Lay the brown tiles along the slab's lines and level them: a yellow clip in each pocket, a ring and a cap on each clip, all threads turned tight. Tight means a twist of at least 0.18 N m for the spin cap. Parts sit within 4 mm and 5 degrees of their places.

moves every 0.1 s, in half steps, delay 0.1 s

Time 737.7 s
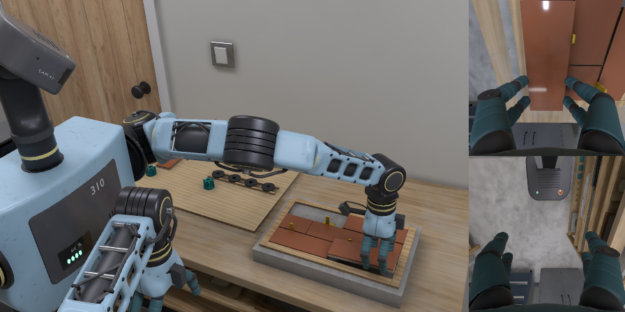C532 R460658381500600500547500588112t519434631i519566631m481566631r481434631e435614310 L569691443506600497547500588052t519534631i519466631m481465631r481534631e499602426

L495510501
L494508503500500500500
L494506503t500488498i500519496m500519496r500481496
Lt500496499i500507499m500507499r500494499
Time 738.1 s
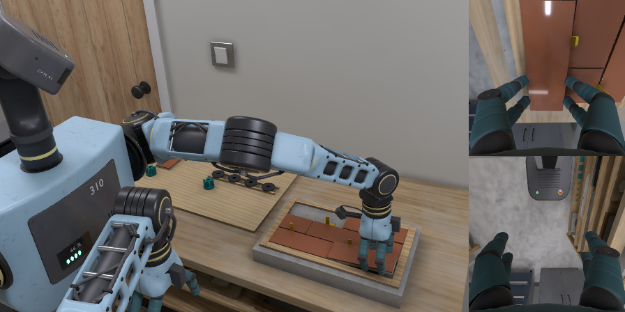C532 R460658381500600500547500588112t519434631i519566631m481566631r481434631e435614310 L568693443509600497547498588052t519534631i519465631m481465631r481534631e498603425

Lt500501500i500499500m500499500r500501500
Lt500503500i500497500m500497500r500503500
Lt500505500i500495500m500495500r500505500
L497498501
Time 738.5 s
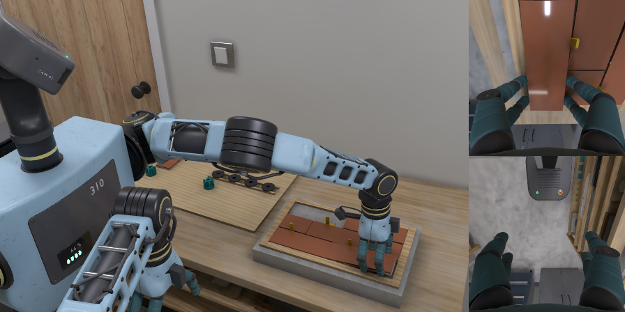C532 R460658381500600500547500588112t519434631i519566631m481566631r481434631e435614310 L568694444509600497547498588056t519536631i519463631m481463631r481536631e498603425

hold
Li500499500m500499500
hold
hold
L497478501t500503500i500497500m500497500r500504500
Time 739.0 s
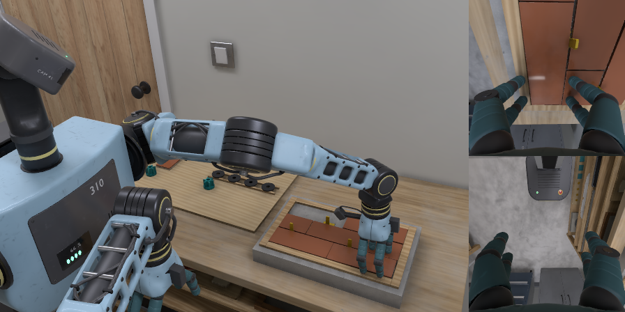C532 R460658381500600500547500588112t519434631i519566631m481566631r481434631e435614310 L568694444509600497547498588063t519540631i519460631m481460631r481539631e498603425

L496456500
L495440501r500503500
L488438509498494499500
L469452530500474500500
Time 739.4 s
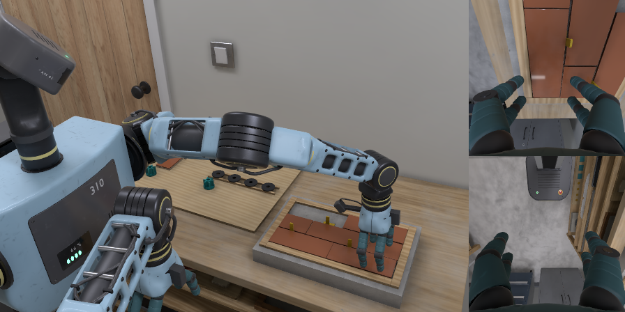C532 R460658381500600500547500588112t519434631i519566631m481566631r481434631e435614310 L568689444509600497547498588068t519542631i519458631m481458631r481542631e497600424

L447470552500450500500
L425488574501430503500e476472486
L413494586501416503500e478472490
L406498594501410503500
